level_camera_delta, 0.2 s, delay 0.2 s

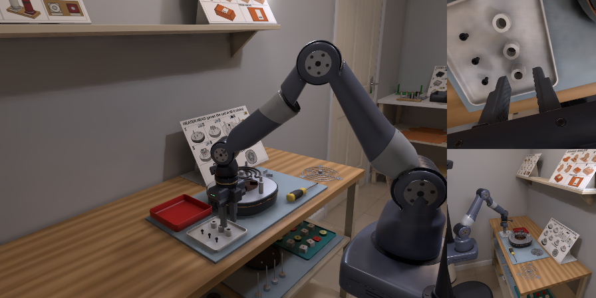R -11 508 850, -1 100 0, 71 0 71, 30. Base. Camera 571, -2 31 95, 100 5 0

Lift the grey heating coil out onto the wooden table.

R514445560 B500500500
